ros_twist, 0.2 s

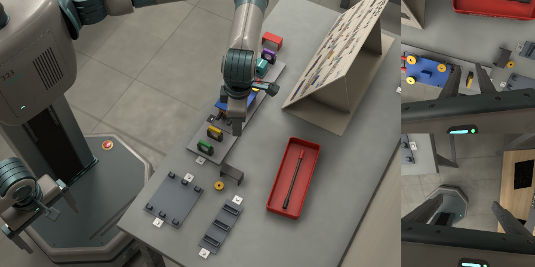R 437 -221 1025, 0 0 -100, 0 -100 0, 128. L 555 314 978, 0 0 -100, 60 -80 0, 38. Base. Camera 1054 -260 2198, -39 34 -86, 72 69 -5

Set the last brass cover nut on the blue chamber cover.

right_twist: {linear: {x: 0.000, y: 0.000, z: 0.000}, angular: {x: 0.00, y: 0.00, z: 0.00}}
right_gripper: {position: 0.128}
left_twist: {linear: {x: 0.081, y: -0.210, z: -0.015}, angular: {x: 0.04, y: -0.02, z: 1.60}}
left_gripper: {position: 0.038}
cmd_vel: {linear: {x: 0.000, y: 0.000}, angular: {z: 0.00}}
